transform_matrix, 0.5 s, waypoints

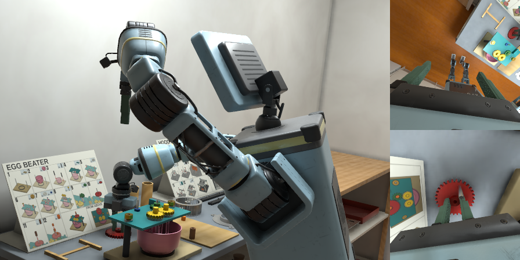R 611 -311 844, 0 0 -100, -100 -1 0, 22. L 406 161 1332, 0 0 -100, 0 -100 0, 110. Base. Camera -104 1510 1544, 24 -96 -16, -96 -26 9
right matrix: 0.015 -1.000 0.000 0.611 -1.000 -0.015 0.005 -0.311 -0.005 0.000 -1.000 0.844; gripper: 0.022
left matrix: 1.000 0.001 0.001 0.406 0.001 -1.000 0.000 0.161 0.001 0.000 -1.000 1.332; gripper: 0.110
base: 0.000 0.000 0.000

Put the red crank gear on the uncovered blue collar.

right matrix: 0.488 -0.873 0.001 0.590 -0.873 -0.488 0.002 -0.289 -0.001 -0.002 -1.000 0.977; gripper: 0.000
